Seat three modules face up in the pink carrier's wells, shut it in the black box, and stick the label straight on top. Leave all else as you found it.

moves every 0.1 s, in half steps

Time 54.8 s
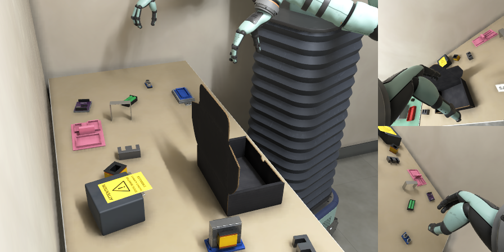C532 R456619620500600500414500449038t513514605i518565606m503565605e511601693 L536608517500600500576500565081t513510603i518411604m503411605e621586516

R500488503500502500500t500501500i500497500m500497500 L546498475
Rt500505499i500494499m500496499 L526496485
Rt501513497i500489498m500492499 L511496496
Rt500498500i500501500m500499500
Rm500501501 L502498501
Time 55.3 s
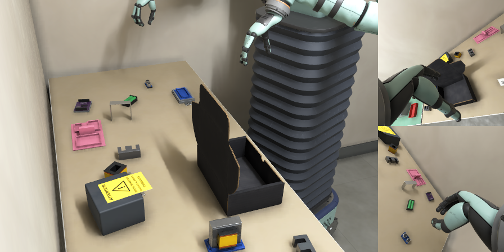C532 R456618620500600500414500450021t513524603i518556605m503559605e510601693 L540608514500600500576500565081t513510603i518411604m503411605e628586515

Rm500503501
hold
R504496501
R506494502 L503494502
hold
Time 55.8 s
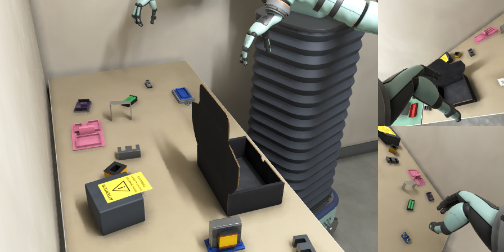C532 R457618620500600500414500449032t513517604i518561605m503561605e510601693 L541608515500600500576500565081t513510603i518411604m503411605e628586515

hold
hold
B503502500
B512507500
B525515500
B537523500
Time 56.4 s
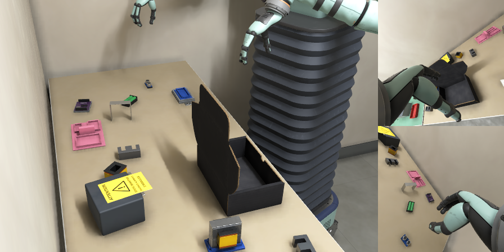C532 R455618617500600499414499450032t513517604i518561605m503561605e508601687 L540606511500600499576501565081t513510603i518411604m503411605e626586509

B544527500
L497508480 B545528500
B541526500
B532520499
B519512499
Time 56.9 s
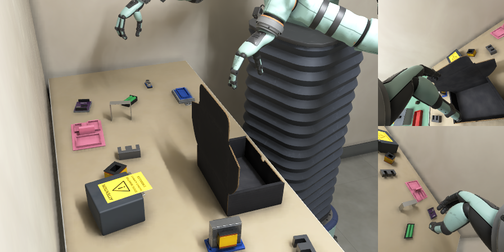C532 R446619587500600501414501450032t513517604i518561605m503561605e501601663 L530609481500600501576499565081t513510603i518411604m503411605e619586484

hold
hold
hold
hold
hold
